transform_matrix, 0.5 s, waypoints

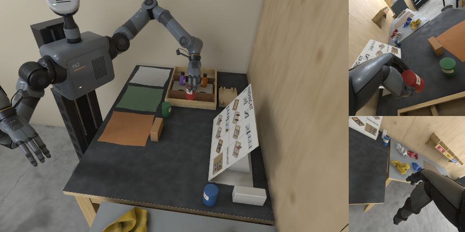R 337 -401 1067, 0 0 -100, 100 0 0, 96, tips 17 -13 122, 29 106 123, 6 107 125, -18 107 121. L 470 366 1004, 1 -1 -100, -65 76 -1, 45, tips 16 -15 123, 26 -76 124, 6 -76 124, -14 -43 56. Base. Camera 1054 -528 1679, -47 61 -64, 78 62 1
right matrix: -0.002 1.000 0.002 0.337 1.000 0.002 -0.001 -0.401 -0.001 0.002 -1.000 1.067; gripper: 0.096; thumb: 0.017 -0.013 0.122; index: 0.029 0.106 0.123; middle: 0.006 0.107 0.125; ring: -0.018 0.107 0.121
left matrix: -0.762 -0.647 0.007 0.470 -0.647 0.762 -0.010 0.366 0.002 -0.012 -1.000 1.004; gripper: 0.045; thumb: 0.016 -0.015 0.123; index: 0.026 -0.076 0.124; middle: 0.006 -0.076 0.124; ring: -0.014 -0.043 0.056
base: 0.000 0.000 0.000

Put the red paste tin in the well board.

left matrix: -0.818 -0.575 0.002 0.393 -0.575 0.818 -0.005 0.501 0.001 -0.006 -1.000 0.991; gripper: 0.030; thumb: 0.019 -0.038 0.119; index: 0.025 -0.064 0.122; middle: 0.006 -0.065 0.121; ring: -0.013 -0.043 0.056
